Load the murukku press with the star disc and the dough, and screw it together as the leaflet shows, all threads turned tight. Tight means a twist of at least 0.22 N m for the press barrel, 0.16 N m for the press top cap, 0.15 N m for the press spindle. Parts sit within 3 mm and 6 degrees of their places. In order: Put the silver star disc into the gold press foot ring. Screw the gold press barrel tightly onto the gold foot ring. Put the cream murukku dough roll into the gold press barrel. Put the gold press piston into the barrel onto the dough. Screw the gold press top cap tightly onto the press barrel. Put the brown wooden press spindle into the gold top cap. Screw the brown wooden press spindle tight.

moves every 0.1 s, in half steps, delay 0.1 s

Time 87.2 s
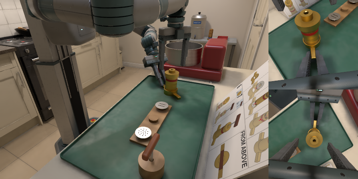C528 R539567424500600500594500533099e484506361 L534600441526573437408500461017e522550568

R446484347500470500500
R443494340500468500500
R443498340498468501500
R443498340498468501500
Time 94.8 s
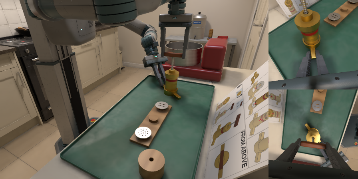C528 R540557427500600500414500552083e485500363 L534600441526573437408500461017e522550568

R498500501500560500500
hold
hold
hold
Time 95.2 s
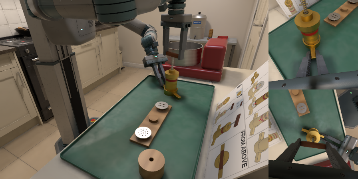C528 R540557427500600500446500584083e485499362 L534600441526573437408500461017e522550568

hold
R500500500500500500523
hold
hold
hold
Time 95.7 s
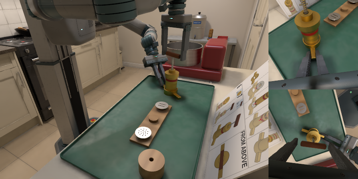C528 R540557427500600500447500585106e485499362 L534600441526573437408500461017e522550568

R505498509
R528500524
R553500527
R574500508
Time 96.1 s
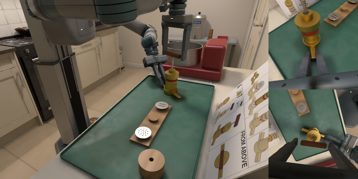C528 R541557428500600500447500585106e487499364 L534600441526573437408500461017e522550568

R578500475
R566498437
R543498411
R517498399
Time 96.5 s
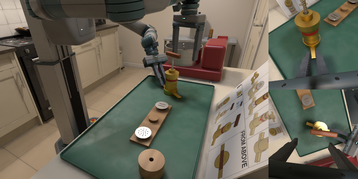C528 R554557426499600500447499585106e491499369 L534600441526573437408500461017e522550568

R489498404
R457498420
R430498445
R414500481
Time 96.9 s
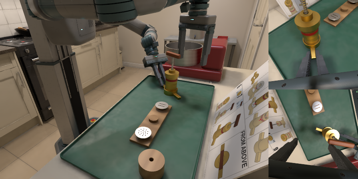C528 R554557410500600501447500585106e485499361 L534600441526573437408500461017e522550568

R413500520
R432500558
R465500582
R504500590
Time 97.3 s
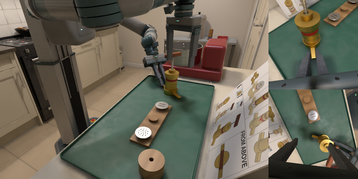C528 R541558410501600500447500585106e477500354 L534600441526573437408500461017e522550569

R541500579
R570500550
R583500511
R579500470
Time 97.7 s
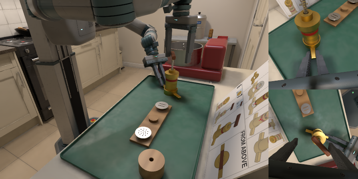C528 R545558423500600500446500584106e486500363 L534600441526573437408500461017e522550568

R558500437
R522500417
R483498415
R446498431e444496438
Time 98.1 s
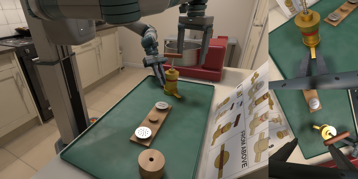C528 R556558416499600500446499584106e488500365 L534600441526573437408500461017e522550568

R421498461
R411500502
R421500541
R449500573
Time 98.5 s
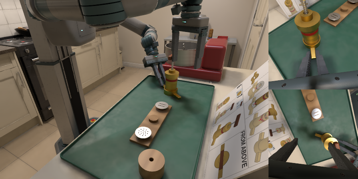C528 R545558407501600500447500585106e478499355 L534600441526573437408500462017e523551569

R484500587
R524500587
R557500566
R580500530
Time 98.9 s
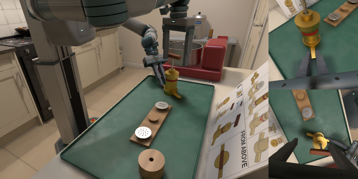C528 R541559419500600500447500585106e482500358 L534600441526573437408500461017e523550568

R578500502
R552498491
hold
hold
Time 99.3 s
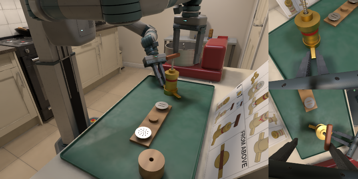C528 R553559422499600500447499585106e489500367 L534600441526573437408500461017e523550568

R500498500
hold
hold
R509500477
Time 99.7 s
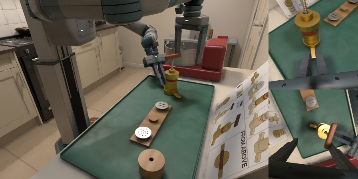C528 R554559422500600500447500585106e489500367 L534600441526573437408500461017e523550568

R518500446
R506500421
R479500412
R445500433
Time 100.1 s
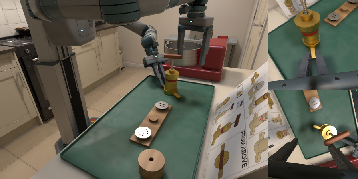C528 R556559413500600500447500585106e486500363 L534600441526573437408500461017e523551568

R419498460
R412498506
R419498541
R450500572
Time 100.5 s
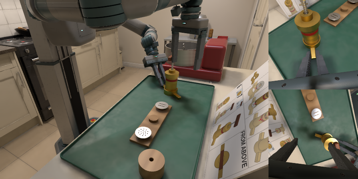C528 R545560407501600500447500585106e478501355 L534600441526573437408500461017e523550569

R483500590
R526500584
R558500568
R580500530
